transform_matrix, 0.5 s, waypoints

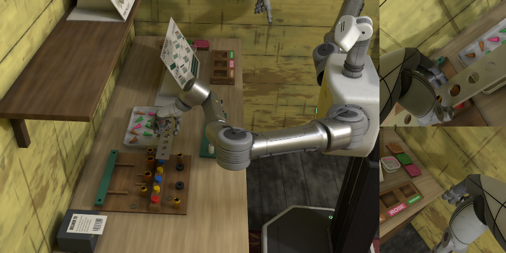R 347 -610 332, 0 0 -100, 42 -91 0, 104, tips 9 -10 133, 25 112 135, 7 113 135, -11 113 131. L 698 73 142, 1 0 -100, -100 -3 -1, 42, tips 14 -22 134, 25 -80 135, 7 -80 135, -11 -46 60. Base. Camera 447 1370 1189, 10 -78 -61, -99 -12 0
right matrix: 0.907 0.422 0.002 0.347 0.422 -0.907 0.001 -0.610 0.002 0.000 -1.000 0.332; gripper: 0.104; thumb: 0.009 -0.010 0.133; index: 0.025 0.112 0.135; middle: 0.007 0.113 0.135; ring: -0.011 0.113 0.131
left matrix: 0.031 -0.999 0.008 0.698 -1.000 -0.031 -0.003 0.073 0.003 -0.007 -1.000 0.142; gripper: 0.042; thumb: 0.014 -0.022 0.134; index: 0.025 -0.080 0.135; middle: 0.007 -0.080 0.135; ring: -0.011 -0.046 0.060
base: 0.000 0.000 0.000

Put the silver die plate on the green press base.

right matrix: 0.907 0.422 0.002 0.347 0.422 -0.907 0.000 -0.610 0.002 0.001 -1.000 0.332
left matrix: 0.004 -1.000 0.000 0.564 -1.000 -0.004 -0.002 -0.061 0.002 0.000 -1.000 0.145; gripper: 0.027; thumb: 0.016 -0.055 0.124; index: 0.024 -0.063 0.131; middle: 0.007 -0.064 0.130
